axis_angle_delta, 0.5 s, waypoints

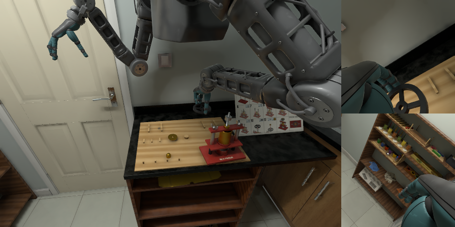R 411 -206 1342, 0 0 -100, 100 0 0, 96, tips 15 -12 123, 21 106 124, 4 106 125, -13 107 122. L -129 -7 1085, 0 -1 -100, 15 99 -1, 83, tips 15 1 125, 24 -96 126, 6 -96 125, -10 -42 56. Base. Camera 250 593 1465, -28 -81 -51, -94 34 -2

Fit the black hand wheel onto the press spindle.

right position: 0.0 0.0 0.0; rotation: -0.85 -0.50 0.18 0.1
left position: -3.6 9.3 6.0; rotation: 0.03 0.01 1.00 11.1; gripper: 6.8; thumb: 0.1 -1.8 0.1; index: -0.1 1.0 0.1; middle: 0.0 0.9 0.0; ring: 0.0 0.0 0.1
base: 0.0 0.0 0.0
